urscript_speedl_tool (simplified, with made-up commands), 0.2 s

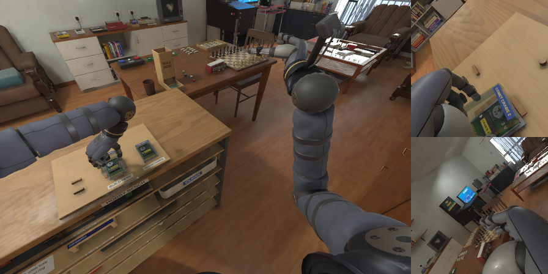R 169 139 499, -59 1 81, 80 -10 59, 96, tips 15 -12 123, 21 106 124, 4 106 125, -13 107 122, -28 104 102. L -337 474 363, 0 100 1, 86 0 51, 33, tips 15 -15 124, 15 -83 125, 6 -45 63, -10 -42 56, -22 -42 51. Base. Camera 527, 0 70 71, 100 0 0

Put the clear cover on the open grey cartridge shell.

right: speedl(in_tool([0.000, 0.000, 0.000, 0.00, 0.00, 0.00]), a=5)
right: rq_move(0)
right: set_thumb([0.000, 0.000, 0.000])
right: set_index([0.000, 0.000, 0.000])
right: set_middle([0.000, 0.000, 0.000])
right: set_ring([0.000, 0.000, 0.000])
right: set_little([0.000, 0.000, 0.000])
left: speedl(in_tool([-0.016, 0.014, 0.024, -0.02, -0.02, -0.41]), a=5)
left: rq_move(207)
left: set_thumb([0.000, 0.000, 0.000])
left: set_index([0.000, 0.000, 0.000])
left: set_middle([0.000, 0.000, 0.000])
left: set_ring([0.000, 0.000, 0.000])
left: set_little([0.000, 0.000, 0.000])
set_base([0.000, 0.000, 0.00])
